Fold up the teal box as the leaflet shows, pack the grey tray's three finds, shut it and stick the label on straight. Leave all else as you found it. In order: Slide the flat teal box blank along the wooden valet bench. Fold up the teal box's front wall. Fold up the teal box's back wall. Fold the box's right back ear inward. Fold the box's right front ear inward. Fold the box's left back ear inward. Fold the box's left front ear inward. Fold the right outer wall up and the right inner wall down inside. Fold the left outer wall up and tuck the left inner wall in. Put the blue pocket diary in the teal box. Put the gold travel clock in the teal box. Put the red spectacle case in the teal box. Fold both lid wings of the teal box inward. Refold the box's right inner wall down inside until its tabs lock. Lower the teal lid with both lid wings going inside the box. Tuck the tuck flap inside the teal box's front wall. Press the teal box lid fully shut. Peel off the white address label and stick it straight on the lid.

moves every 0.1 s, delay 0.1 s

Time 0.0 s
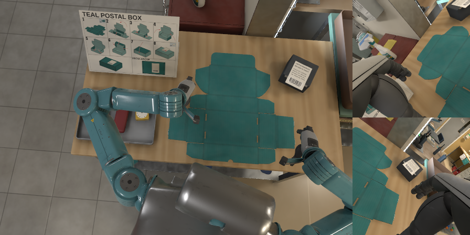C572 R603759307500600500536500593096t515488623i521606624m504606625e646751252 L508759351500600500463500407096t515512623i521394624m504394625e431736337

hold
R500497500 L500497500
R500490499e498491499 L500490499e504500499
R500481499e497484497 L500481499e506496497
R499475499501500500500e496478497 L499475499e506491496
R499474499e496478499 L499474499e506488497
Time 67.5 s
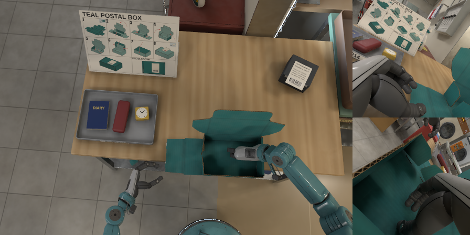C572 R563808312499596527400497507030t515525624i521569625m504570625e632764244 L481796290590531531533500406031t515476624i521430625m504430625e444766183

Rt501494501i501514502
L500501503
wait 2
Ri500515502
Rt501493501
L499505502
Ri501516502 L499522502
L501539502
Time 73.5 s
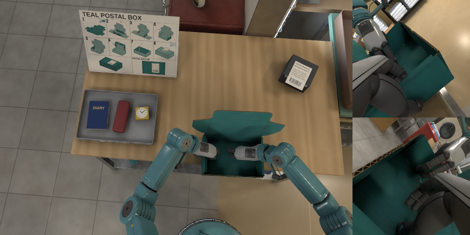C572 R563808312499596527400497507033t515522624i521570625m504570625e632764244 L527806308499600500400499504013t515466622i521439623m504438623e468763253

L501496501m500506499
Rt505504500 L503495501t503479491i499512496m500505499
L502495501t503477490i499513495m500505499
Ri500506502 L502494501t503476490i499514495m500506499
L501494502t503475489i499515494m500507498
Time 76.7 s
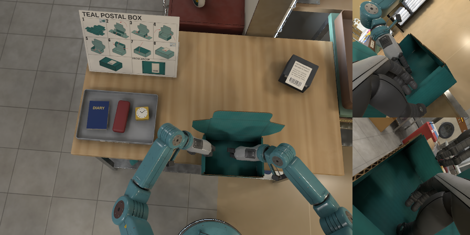C572 R563808312499596527400496507034t513521625i521570626m504570625e631764244 L522791308503600501400503505029t516477624i521432624m504432624e462759254

Rt502500500 L496509501m500496503
Rt502501500 L496500501m500495503
L498492501i499497501
Rt502502499 L500486501i500499500
Rt502503499 L500488502i500501499m500501499
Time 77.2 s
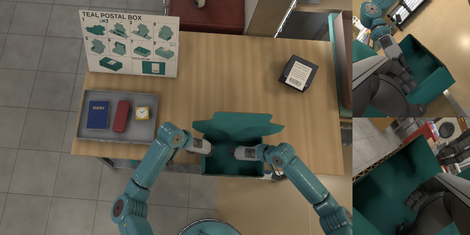C572 R563808312499596527400497507034t514521625i521570625m504570625e632764244 L521789308501600500400501505033t516477624i521428626m504428627e461759254

L500495502m500502499
Rt502502500 Lm500502499
hold
R503512499t501498500i501511501m500504500
R503501499t501497500
R502490501t501496500i501512501m500503500 L499501501500499500500
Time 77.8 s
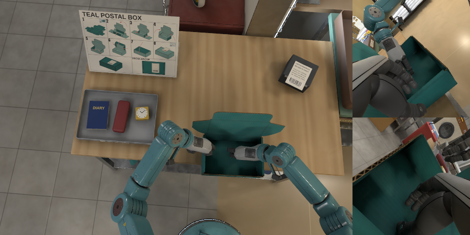C572 R564808312499596527400497507034t515523624i521571625m504572625e632764244 L521786308500600500400500505032t516477624i521430625m504429626e461758255

R497487514505500498500 L496498501500492500500
R494489528511500499500t499499500i499498499 L492495500500484500500
R495496529510500499500i499493499 L490494501500481500500
R498499525 L490494502500480500500
R500500525 L491495501500480500500
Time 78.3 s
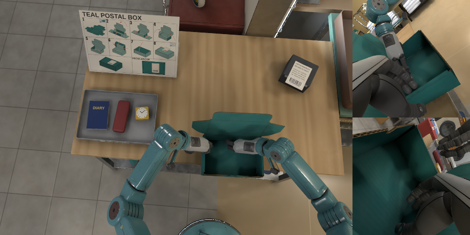C572 R562804321501593536400499507041t515520624i522578626m504574625e629762248 L518785309500600500401500486032t516477624i521430625m504429626e458759252

R501500528i500498500 L491495500500480500500
R501500529 L490494501500481500500
R502500529 L490494501500480500500
R502500530 L490494501500480500500
R501500528 L491494501500480500500
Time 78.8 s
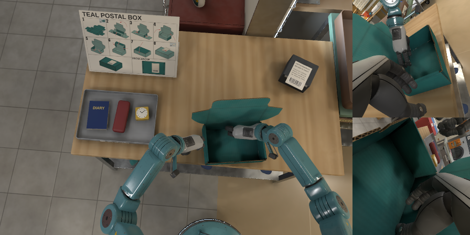C572 R563804335502593537400499507039t515520624i521574625m504574625e620755256 L513781309500600500412500452032t516477624i521430625m504429626e453760247

R500500520501501500500 L490494501500481500500
R501501511 L491495501500482500500
R501501505 L495497500500488500500
R500500502500500500500
hold
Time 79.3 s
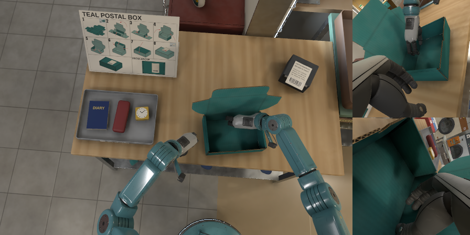C572 R563804344502593537400499508039t515520624i521574625m504574625e611747262 L509778310500600500432500427032t516477624i521430625m504429626e451761243

L500500500
L500500500
hold
R501501499 L500500499
R501501498
L500500499
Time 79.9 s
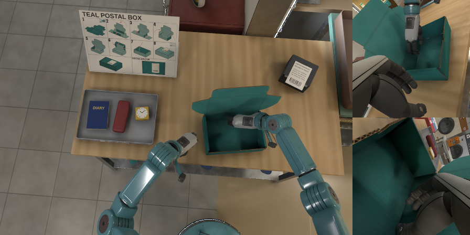C572 R563804344502593537400499508039t515520624i521574625m504574625e611748262 L509778309500600500432500427032t516477624i521430625m504429626e450761243

R500500499
hold
R500500500
R500492495 L497502502500499500500
R499477484 L492504505500497500500
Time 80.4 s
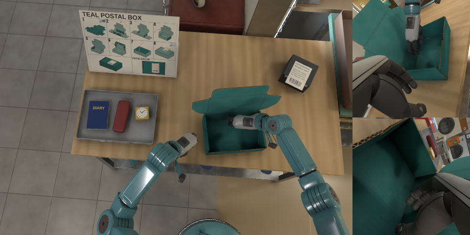C572 R563804343502593537400499508039t515520624i521574625m504574625e612748262 L509778309500600500432500426032t516477624i521430625m504429626e450761243

R500466475 L488505507500495500500
R500459473e533503492 L487506508500494500500
R504457474498502502500 L485507509500493500500
R514463471495505505500 L485507510500493500500
R525473467492509508500 L485507510500493500500
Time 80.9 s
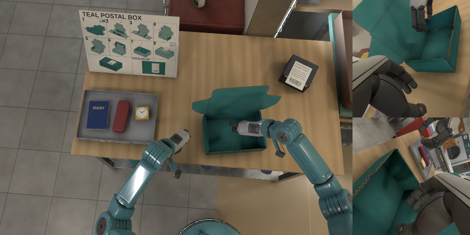C572 R564784331501593536401497510039t515520624i521574625m504574625e627751257 L502782313500600499440500420032t516477624i521430625m504429626e449761241

R535484466489512510500 L486507509500494500500
R540493467487514512500 L486507509501494500500
R543497467487515512500 L485507510501493500500
R543498467487515512500 L485507509500493501500
R543498467487515512500 L486507509500494501500
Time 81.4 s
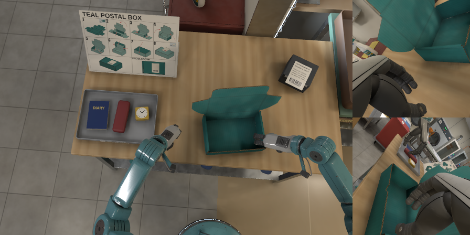C572 R585778311487598517409482538039t515520624i521574625m504574625e651757239 L494786319500600500451500413032t516477624i521430625m504429626e447761240

R543498467487515513500 L486507510500494500500
R542499467487515513500 L485507509500493500500
R542499467487515512500 L485506509500493500500
R542498467487515512500 L485506509500494500500
R543499467487515512500 L485507510500494500500
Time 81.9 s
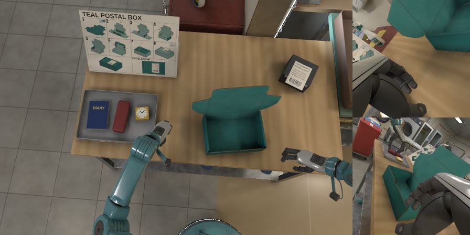C572 R605777294469595503427475563039t515520624i521574625m504574625e666755219 L487789323500600500461500408032t516477624i521430625m504429626e447761239

R543499467487515512500 L486507509500494501500
R542499466487515512500 L486507509500493500500
R542499466487515512500 L485507510501493500500
R542500466487515512500e503489451 L485507509500493500500
R542500466487515512500 L486506509500494501500
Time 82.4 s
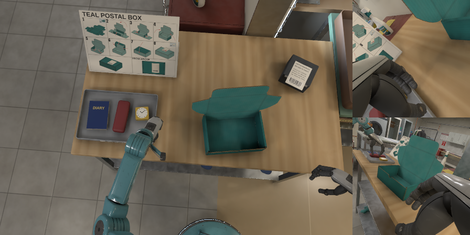C572 R626776276448585493453478586039t515520624i521574625m504574625e678744192 L479792328500600500472500404032t516477624i521430625m504429626e447761240

R543501465487515512500 L486507510500494501500
R543501464487515512500 L486507510500494500500
R538501468488513511500 L487506508500494500500
R522501481493507506500 L492503505
R508502494497502502500
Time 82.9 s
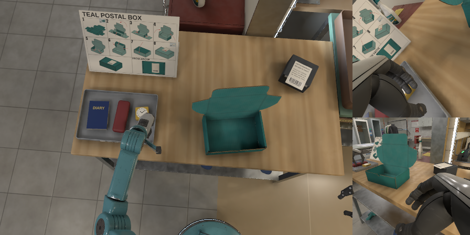C572 R646774259430571493480490598039t515520624i521573625m504574625e672745171 L472796333500600499482499402032t516477624i521430625m504429626e448761241

hold
R500501500
B502502501
B507508504
B517517511
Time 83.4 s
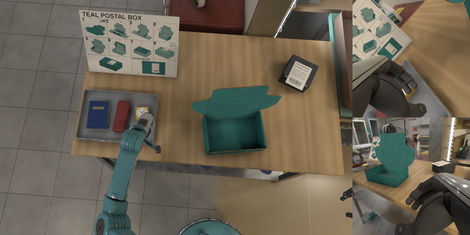C572 R646775259429570492480491598039t515520624i521573625m504574625e671745170 L471796333500600500482500402032t516477624i521430625m504429626e448761242

B527527518
B534536523
B539542526
B540543527
B539541526
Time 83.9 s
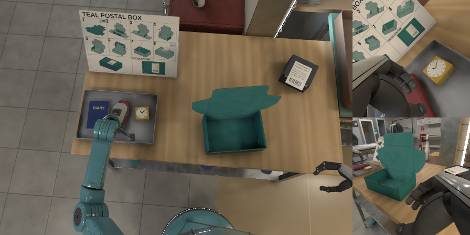C572 R623775284430570486473491596039t515520624i521574625m504574625e657745194 L443796344500600500490500400032t516477624i521430625m504429626e430761250

B535537524
L501499499 B528529519
B518520513
B508509506
hold
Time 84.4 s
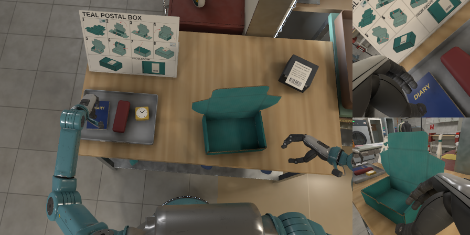C572 R600775306432570481466492594039t515520624i521574625m504574625e639745221 L416796353500600499497499400032t516477624i521430625m504429626e408761258

hold
hold
hold
hold
hold
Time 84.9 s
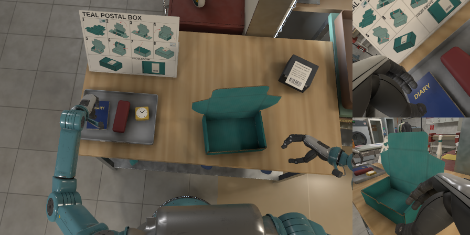C572 R601775305431570481466491594039t515520624i521574625m504574625e639745221 L417796352500600499497499400032t516477624i521430625m504429626e408761258

hold
Lt499504501i500493500m500498500
Lt499522501i500475498m500484500
Lt499542495i500457492m500466496
Lt498549486i500452485m500451488
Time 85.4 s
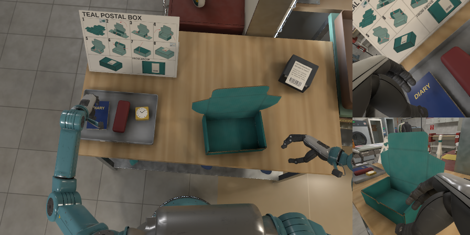C572 R601775305431570482466491594039t515520624i521574625m504574625e639745221 L417796352500600499497499400070t514496626i521407624m504414626e408761258

Lt500540482i500467486m500457484
Lt499522486i500480488m500474488
Lt501510491m500487491
Lm500495496
L500501500t501498501i500503502m500502502
